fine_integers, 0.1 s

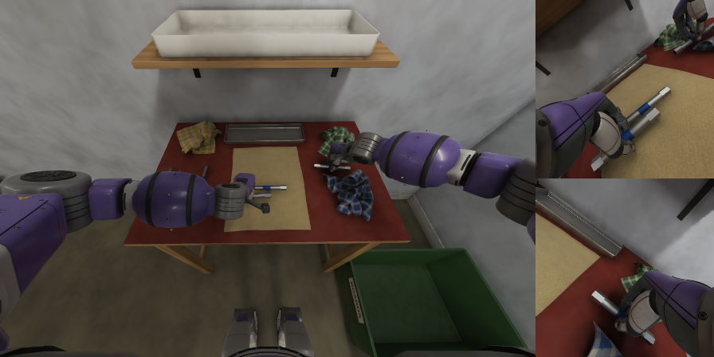R 545 -250 30, 0 0 -100, 100 0 0, 14, tips 15 30 125, 21 60 125, 4 59 126, -13 56 122. L 413 61 28, 10 -1 -99, -99 8 -10, 16, tips 15 -28 125, 21 -61 125, 4 -58 126, -13 -58 121. Base. Head 0 54. Camera 97 0 568, 58 0 -81, 0 -100 0
54550,-24986,3039,-22170,-22254,-26,1408,1530,3034,12466,2067,5986,12542,385,5899,12555,-1277,5559,12205,41343,6099,2821,-20828,22542,-1172,1631,1541,-2835,12487,2058,-6086,12515,430,-5846,12578,-1261,-5789,12127,0,0,0,-10,9486

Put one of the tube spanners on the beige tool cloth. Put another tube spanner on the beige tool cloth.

54540,-23624,3026,-22164,-22264,-24,24,1446,4134,12167,2117,5492,12425,409,5688,12432,-1279,5352,12179,41633,4156,2925,-20384,22630,-1685,158,1544,-3956,12194,2032,-5523,12337,410,-5412,12417,-1256,-5759,12116,-26,3,1,-19,9471
